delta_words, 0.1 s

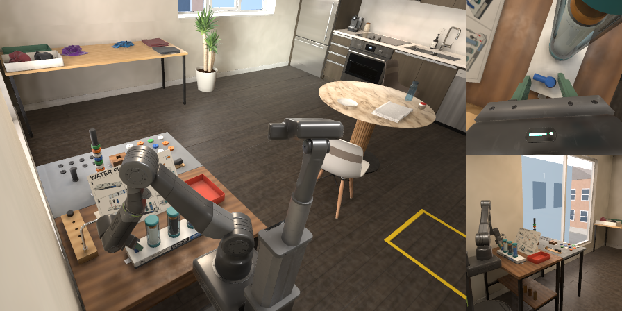R -343 1075 853, 24 90 37, 88 -4 -47, 55. Base. Camera 1141, 4 56 83, 100 -8 0

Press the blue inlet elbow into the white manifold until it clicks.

R right 0 tipaway 0 open 7
